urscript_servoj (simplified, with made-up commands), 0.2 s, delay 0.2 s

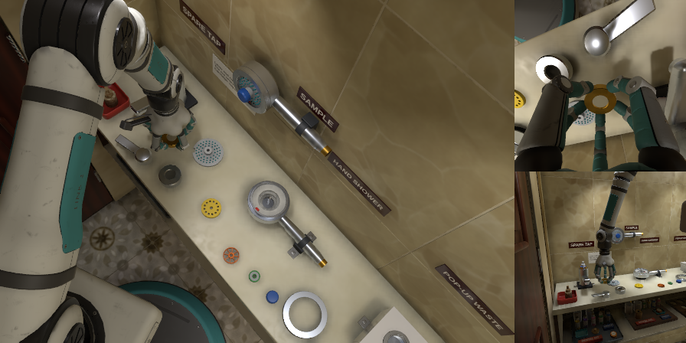R joints -14 59 98 0 23 20, 567 125 61, 1 0 -100, 99 -12 1, 44, tips 0 -30 146, 29 -10 146, 18 25 146, -17 24 146, -28 -9 146. Torso joints 855. Camera 140 -204 1073, 39 8 -92, 41 -91 10
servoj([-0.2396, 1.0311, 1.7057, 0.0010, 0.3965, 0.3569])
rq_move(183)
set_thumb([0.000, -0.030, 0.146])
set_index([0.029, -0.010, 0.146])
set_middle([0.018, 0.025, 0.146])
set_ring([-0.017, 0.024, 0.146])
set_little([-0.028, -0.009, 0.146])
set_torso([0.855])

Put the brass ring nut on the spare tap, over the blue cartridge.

servoj([-0.2393, 0.8083, 1.7916, 0.0107, 0.5397, 0.2610])
rq_move(207)
set_thumb([0.000, -0.015, 0.139])
set_index([0.007, -0.002, 0.136])
set_middle([0.004, 0.005, 0.135])
set_ring([-0.006, 0.008, 0.136])
set_little([-0.007, -0.002, 0.135])
